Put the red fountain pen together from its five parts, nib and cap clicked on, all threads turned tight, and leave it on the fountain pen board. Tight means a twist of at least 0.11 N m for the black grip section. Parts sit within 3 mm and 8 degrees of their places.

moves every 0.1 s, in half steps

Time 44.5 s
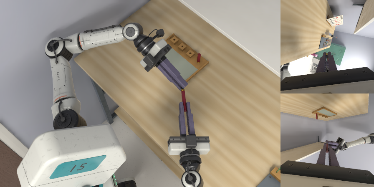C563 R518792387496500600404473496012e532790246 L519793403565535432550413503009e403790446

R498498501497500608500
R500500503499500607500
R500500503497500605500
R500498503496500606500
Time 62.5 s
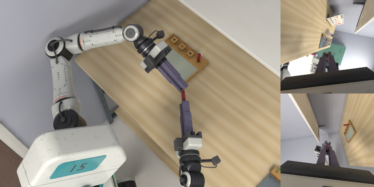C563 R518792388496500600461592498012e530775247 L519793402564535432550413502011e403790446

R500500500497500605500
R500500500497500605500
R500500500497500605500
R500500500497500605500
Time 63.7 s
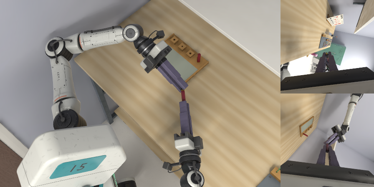C563 R518792388496500600462408498012e531797246 L519793402564535432550413502011e403790446

R500500500497500605500
R500500500497500605500
R500500500497500605500
R500500500497498605500
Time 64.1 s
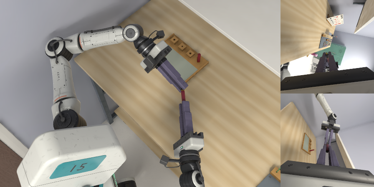C563 R518792388496500600550414502012e531804247 L519793402564535432550413502011e403790446

R500500500497498605500
R500498500496500604500
R500498500496500604500
R500500500497500605500
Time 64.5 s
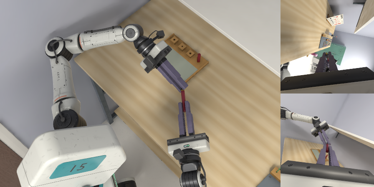C563 R518792388496500600597477504012e528815249 L519793402564535432550413502011e403790446

R500500500497500605500
R500500500497500605500
R500500500497500605500
R500500500497500605500
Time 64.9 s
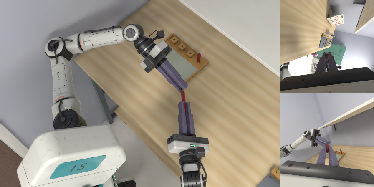C563 R518792388496500600589546503012e522829255 L519794401564535432550413502011e403790446

R500500500497500605500
R500498500499500607500
R500498500497500608500
R500500500497500598500
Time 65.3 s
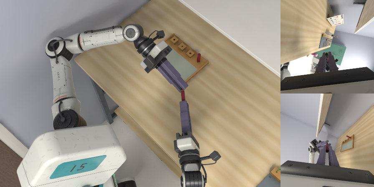C563 R518792388496500600527596501012e514840263 L519793401564536432550414502012e403790446

R500500500499500561500
R500500500500500523500
L500500500
hold
L500500500500500500515
hold
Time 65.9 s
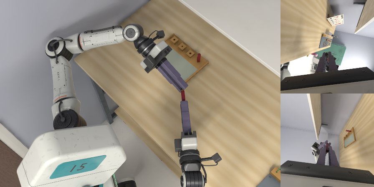C563 R518792388496500600500600500012e511843266 L519793402564536432550414502011e403790446

L500500500
hold
hold
hold
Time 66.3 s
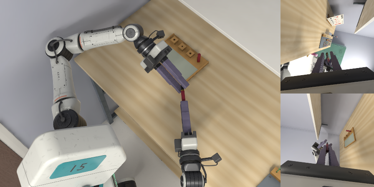C563 R518792388496500600500600500012e511843266 L519793402564536432550413502026e403790446

L500500503500500500506
L499500521
L499500541502500499500
L499502561504500499500
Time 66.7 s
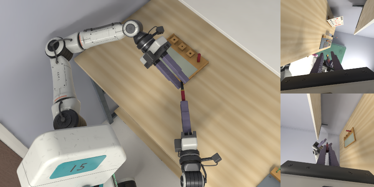C563 R518792388496500600500600500012e511843266 L519794406564536432550413502032e403790446

L499508574509500498500
L502526569524498499500
L507544555540498500500
L511548547549496498500
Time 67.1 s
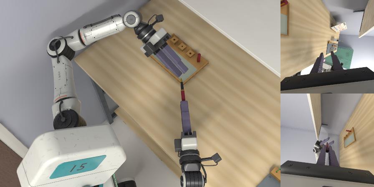C563 R518792388496500600500600500012e511843266 L519801422565549442549415483032e405790446

L511550544550496497500
L511548544550496497500
L511548544549496498500
L510548546549496498500
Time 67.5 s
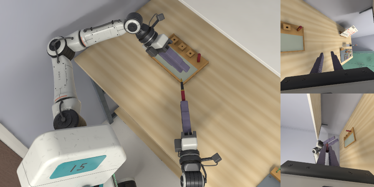C563 R518792388496500600500600500012e511843266 L522811432568566466548426453032e405790446

L510548546549496498500
L510548546549496498500
L510546546550496497500
L509544548550498497500
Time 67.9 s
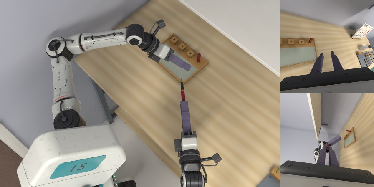C563 R518792388496500600500600500012e511843266 L524822442569572495548448430032e404790446

L509542548549498498500
L509542548549496498500
L509540548550496497500
L509538548550496497500
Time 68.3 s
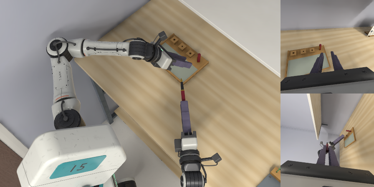C563 R518792388496500600500600500012e511843266 L526831453570567523549477416032e404791446

L512540546549496498500
L522542546542496498500
L534542544530498497500
Re500500500 L531534534517498499500e536500505
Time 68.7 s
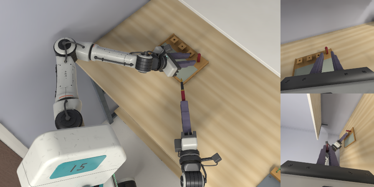C563 R518792388496500600500600500012e511843266 L531839462571558540551498414032e409793447

L525522519
L516508511502500499500
L505508504
L501502502
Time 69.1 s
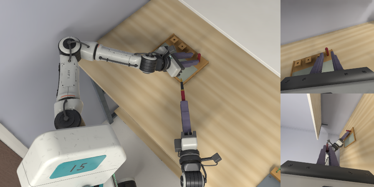C563 R518792388496500600500600500012e511843266 L534842464571557542551500414032e413792447

L501500502
hold
hold
hold
L510508507500496500500
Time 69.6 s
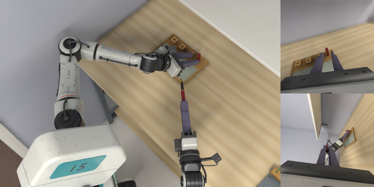C563 R518792388496500600500600500012e511843266 L534842464571557542551500414032e413792447

L520514513500494500500
L523518513
L520516513500498500500
L513510507
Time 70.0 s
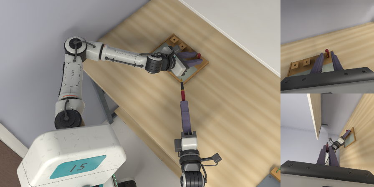C563 R518792388496500600500600500012e511843266 L539846467569557544554500416032e419793447

hold
hold
L499500498500500500468
hold
L500500500
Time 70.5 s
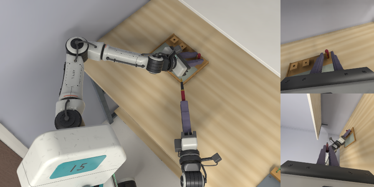C563 R518792388496500600500600500012e511843266 L539846467569557544554500416032e420793447

hold
hold
hold
hold
hold
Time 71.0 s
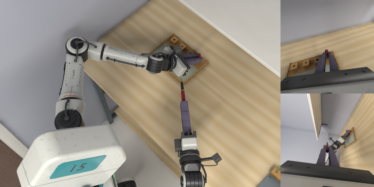C563 R518792388496500600500600500012e511843266 L539846467569557544554500416013e420793447

L500488500
L500476500
L500470500
L499472498497500500500
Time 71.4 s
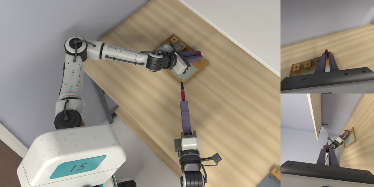C563 R518792388496500600500600500012e511843266 L539841467569557544554500416013e419792447

L494472492490500500500
L485474484482500499500
L474474472469500499500
L465468461459500499500
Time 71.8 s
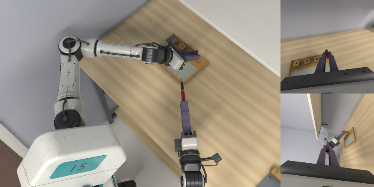C563 R518792388496500600500600500012e511843266 L535835463570564533554484417013e414791447

L465464454454500500500
L469460453452500499500
L472456453449502499500
L475450454449502499500
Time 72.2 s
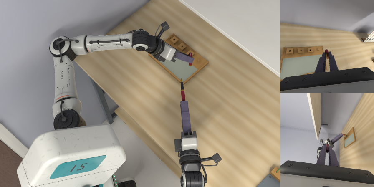C563 R518792388496500600500600500012e511843266 L528826453571570508553454429013e407790446

L479448453450500498500
L479448453450500498500
L479444453450502498500
L480442455450502498500
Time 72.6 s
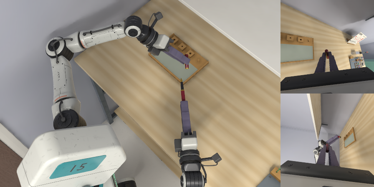C563 R518792388496500600500600500012e511843266 L524813442572567481552430451013e404790446

L480444455452500499500
L479444456452500499500
L479442456450500498500
L479442456450500498500
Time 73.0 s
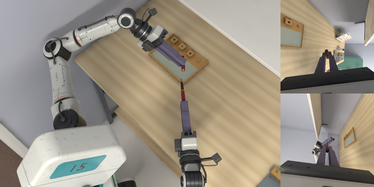C563 R518792388496500600500600500012e511843266 L519801432573554459551416480013e401790445

L480444455453502498500
L483450455459502499500
L491470462474500499500
L497490470
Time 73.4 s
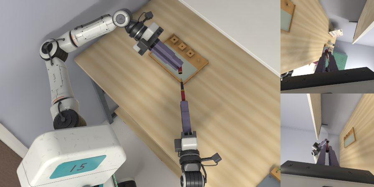C563 R518792388496500600500600500012e511843266 L516792423573542446550414502013e398791444

L500500480
L500502490500502500500
L500500497
L502500499
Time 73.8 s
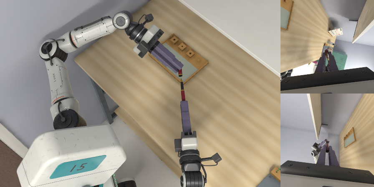C563 R518792388496500600500600500012e511843266 L516792421573541446550413501013e398791444

hold
hold
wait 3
L501502489497500500500
L503502480
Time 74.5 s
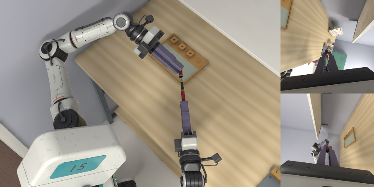C563 R518792388496500600500600500012e511843266 L516792420573541445550413502013e398791444

L502502476
L502500473
L502500466
L500500460
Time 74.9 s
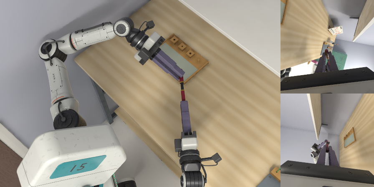C563 R518792388496500600500600500012e511843266 L517793413573541445550413502013e397791444

L501500459
L502500460499502498500
L502500463497504500500
L503502465496506501500
